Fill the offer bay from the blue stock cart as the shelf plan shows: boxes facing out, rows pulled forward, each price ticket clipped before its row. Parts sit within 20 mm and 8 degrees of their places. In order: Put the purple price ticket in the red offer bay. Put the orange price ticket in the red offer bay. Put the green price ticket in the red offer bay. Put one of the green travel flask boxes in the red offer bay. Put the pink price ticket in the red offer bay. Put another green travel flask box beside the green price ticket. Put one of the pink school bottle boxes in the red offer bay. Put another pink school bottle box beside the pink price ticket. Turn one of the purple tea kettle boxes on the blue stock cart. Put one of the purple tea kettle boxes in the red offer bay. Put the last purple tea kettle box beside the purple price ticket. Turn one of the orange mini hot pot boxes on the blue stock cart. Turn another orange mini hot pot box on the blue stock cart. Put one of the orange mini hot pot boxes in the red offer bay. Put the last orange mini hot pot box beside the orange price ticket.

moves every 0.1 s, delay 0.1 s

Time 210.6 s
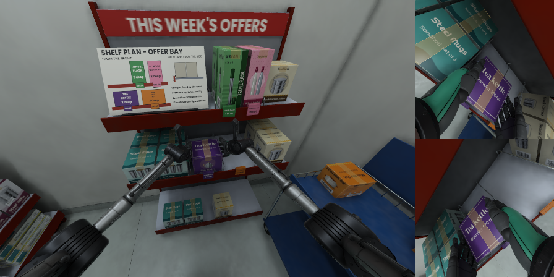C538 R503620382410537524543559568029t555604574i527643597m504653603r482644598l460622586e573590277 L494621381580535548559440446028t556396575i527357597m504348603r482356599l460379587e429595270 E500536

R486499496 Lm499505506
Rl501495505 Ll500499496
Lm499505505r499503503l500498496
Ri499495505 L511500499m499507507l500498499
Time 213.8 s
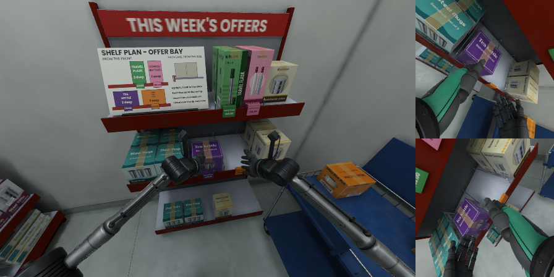C538 R527606346415533541552560561029t555604574i526644597m505653602r482645598l461621588e603592243 L512606347590532529543439433028t556396575i526360602m504346602r483358601l460377585e421600259 E500536

R529520495501513500500 L528520506502513501500
R516520497501510500500 L515519505501509501500
R506513499l500499501 L505512503500505500500
Rl499502497
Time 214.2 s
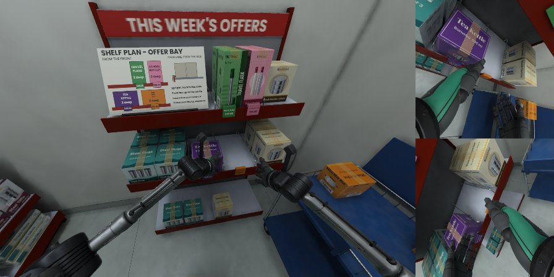C538 R540613344424532556562559551029t555604574i526644597m505653602r482645598l461621588e605593233 L525613348594532512530441425028t556396575i526360602m504346602r483358601l460377585e427599265 E500536

hold
L500500500
R500500500
B500500499
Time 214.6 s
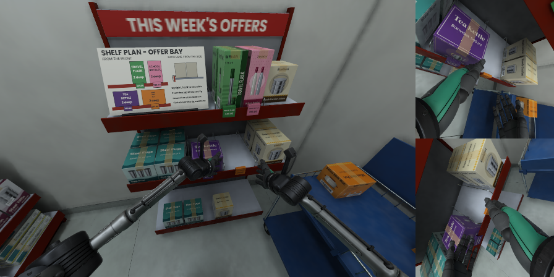C538 R540614344425532557563559550029t555604574i526644597m505653602r482645598l460620588e604594232 L525615348594532511529441425028t556396575i526360602m504346602r483358601l460377585e427599265 E500536

R500500500 B501500495
Rl500502497 B503500488
B505501481
B507501474
